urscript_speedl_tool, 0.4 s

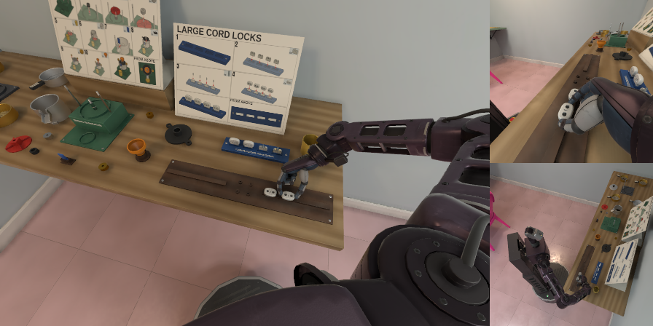R 121 522 268, -16 77 -61, -97 0 25, 19, tips 13 17 104, 13 60 105, 6 37 55, -8 33 50, -18 33 45. Base. Head -22 54. Camera 551, 0 81 58, 100 0 0

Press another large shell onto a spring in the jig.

speedl(in_tool([0.006, 0.018, -0.044, 0.00, -0.61, 0.00]), a=5)
rq_move(242)
set_thumb([0.000, -0.004, 0.000])
set_index([-0.001, 0.004, 0.000])
set_middle([0.000, 0.000, 0.003])
set_ring([-0.002, 0.005, 0.001])
set_little([-0.001, 0.003, 0.002])
set_base([0.000, 0.000, 0.000])
set_head([0.00, 0.00])
